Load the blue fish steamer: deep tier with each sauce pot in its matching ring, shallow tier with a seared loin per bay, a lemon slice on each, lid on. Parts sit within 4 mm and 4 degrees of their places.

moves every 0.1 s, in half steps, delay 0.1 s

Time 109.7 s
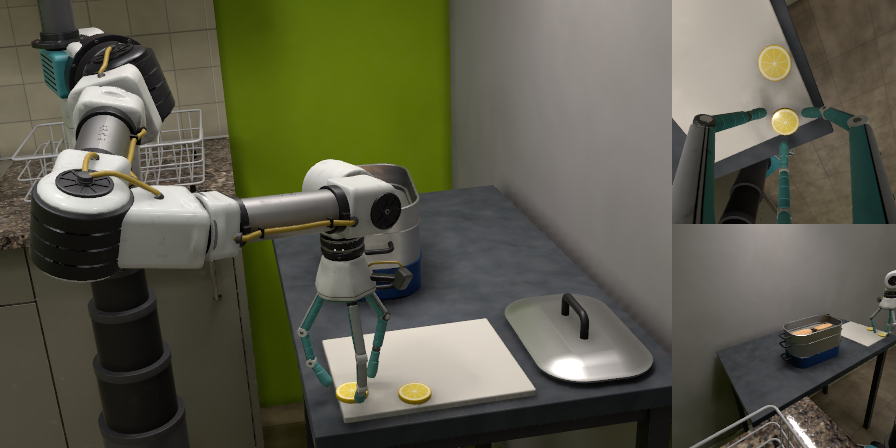C521 R498662513500600500427500431062t500463699i532518699m468519699e431572457

R500506503t500508500i493496500m507496500
Rt500512500i490494500m510494500
R497502503t500511500i490494500m510494500
Rt500501499i497498499m502499499
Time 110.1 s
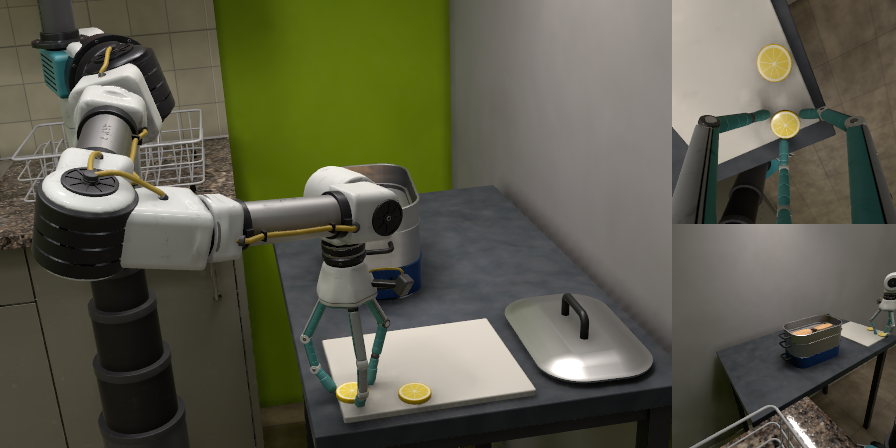C521 R498663513501600500427500431048t500471699i527516699m474515699e432571457

R497502503t500504498i492495498m507496498
R497502503500500503500
Rt500506499i491495498m508495498e502508501
hold
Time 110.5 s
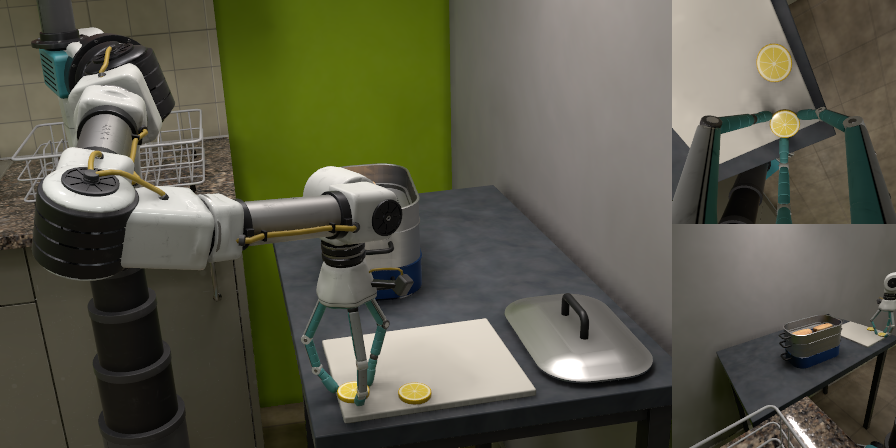C521 R498663513501600500427500431045t500473699i526515699m475514699e432571457

Rt500506499
hold
hold
R499496502
R497488503
